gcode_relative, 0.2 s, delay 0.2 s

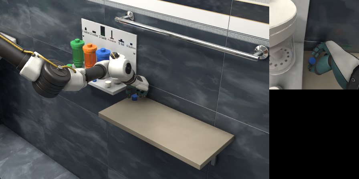R 444 -642 26, 29 22 -93, 60 -80 0, 35, tips 15 22 125, 24 72 125, 6 72 125, -10 40 66, -22 40 59. Base. Camera -896 -901 760, 87 17 -46, 20 -98 2

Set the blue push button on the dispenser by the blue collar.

G91 G1 X0.0 Y0.0 Z0.0 A0.0 B0.0 C0.0 S33.0
M100 (thumb) -0.2 3.1 0.0
M100 (index) -0.1 -1.8 0.0
M100 (middle) 0.0 -4.2 -0.1
